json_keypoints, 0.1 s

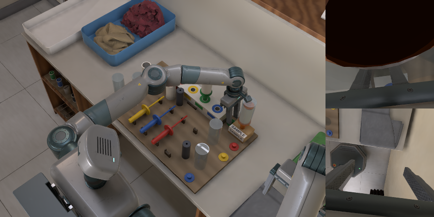R 379 -469 477, 0 0 -100, 0 -100 0, 128. L 772 -8 55, 0 -13 -99, -100 0 0, 37. Base. Camera -145 -535 1461, 41 45 -80, 74 -67 0
{"right": {"points": [379.5, -469.0, 597.4, 379.1, -394.7, 477.6, 379.2, -542.7, 477.2]}, "left": {"points": [772.6, 7.9, 174.3, 744.0, -8.3, 55.4, 800.8, -8.2, 55.3]}, "base": [0.0, 0.0, 0.000]}

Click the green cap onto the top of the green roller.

{"right": {"points": [379.4, -468.8, 597.4, 379.1, -394.6, 477.6, 379.1, -542.6, 477.3]}, "left": {"points": [771.7, 8.9, 155.9, 743.8, -7.9, 37.0, 800.7, -7.7, 37.2]}}
